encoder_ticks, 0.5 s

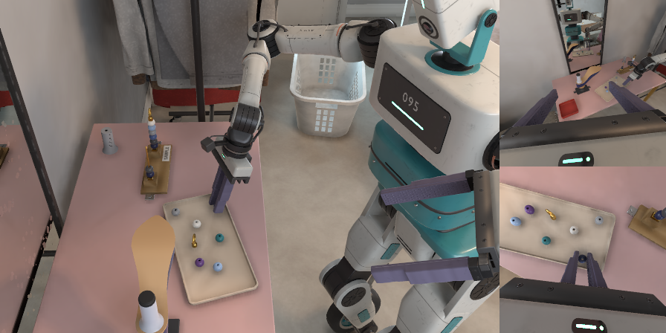R joints 66 57 -84 116 -124 74 63, 468 -246 807, 30 0 -95, -1 -100 0, 20. L joints 32 70 23 122 -74 86 5, 416 288 1227, 66 -57 -48, -63 -77 5, 128. Torso joints 348. Base. Camera 793 652 1774, -32 -68 -66, -91 41 1
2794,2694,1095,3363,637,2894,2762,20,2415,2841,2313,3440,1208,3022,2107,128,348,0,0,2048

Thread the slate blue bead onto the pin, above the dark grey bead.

2898,2729,1156,3363,766,2982,2708,0,2416,2841,2312,3440,1207,3021,2107,128,348,0,0,2048
